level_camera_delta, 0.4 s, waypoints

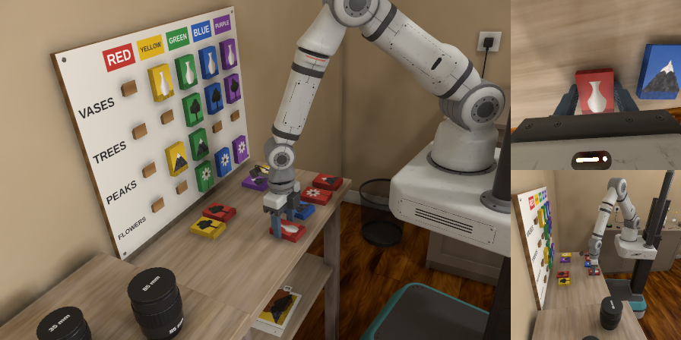R 18 659 887, 0 100 0, 58 0 81, 56. Camera 1436, -4 47 88, 100 9 0

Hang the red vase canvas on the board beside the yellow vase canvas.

R499470500500500501499
